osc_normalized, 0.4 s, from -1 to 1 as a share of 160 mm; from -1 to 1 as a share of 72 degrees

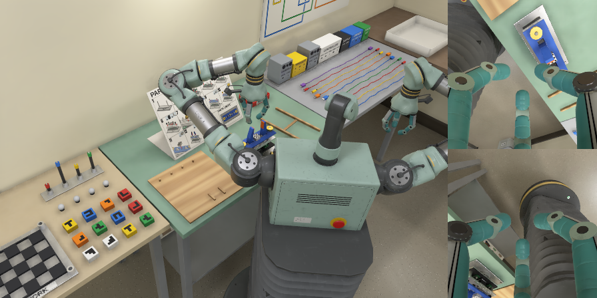R 352 -320 249, 0 0 -100, -97 23 0, 31, tips 0 -24 146, 20 12 147, -20 12 147. L 333 204 277, 0 -2 -100, 72 69 -1, 33, tips 0 25 147, 21 -12 147, -21 -12 147. Base. Camera -785 249 1130, 74 3 -67, 7 -100 3

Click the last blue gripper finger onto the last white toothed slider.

[0.000, 0.000, 0.000, 0.000, 0.000, 0.000, 0.57, 0.000, 0.000, 0.000, 0.000, 0.000, 0.000, 0.000, 0.000, 0.000, -0.017, 0.001, 0.003, 0.000, 0.000, 0.000, 0.54, 0.000, 0.000, 0.000, 0.000, 0.000, 0.000, 0.000, 0.000, 0.000, 0.000, 0.000, 0.000]
